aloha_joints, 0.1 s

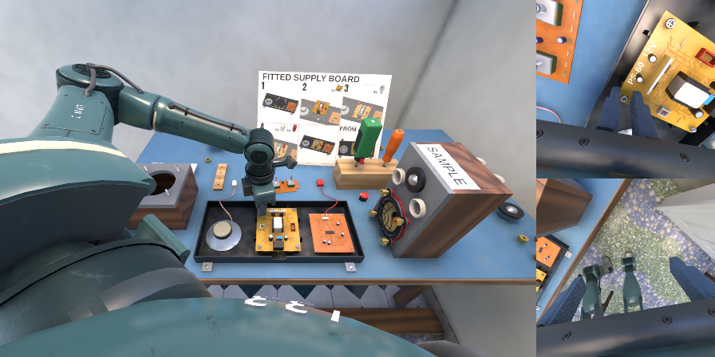R joints 117 45 -96 105 -68 97 -119, 420 -181 308, 0 0 -100, 0 -100 0, 110. L joints 90 68 -115 116 79 -68 15, 371 308 34, -1 0 -100, -58 -81 0, 15. Torso joints 392. Base. Head 40 45. Camera 92 52 523, 55 45 -70, 64 -77 0
[1.566, 1.189, -2.000, 2.033, 1.372, -1.191, 0.263, 0.14, 2.036, 0.777, -1.678, 1.838, -1.193, 1.696, -2.074, 1.00, 0.392, 0.000, 0.000, 0.000, 0.693, 0.779]

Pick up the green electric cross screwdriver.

[1.603, 1.208, -1.969, 2.055, 1.405, -1.229, 0.244, 0.21, 2.036, 0.778, -1.678, 1.840, -1.193, 1.696, -2.074, 1.00, 0.393, 0.000, 0.000, 0.000, 0.692, 0.778]
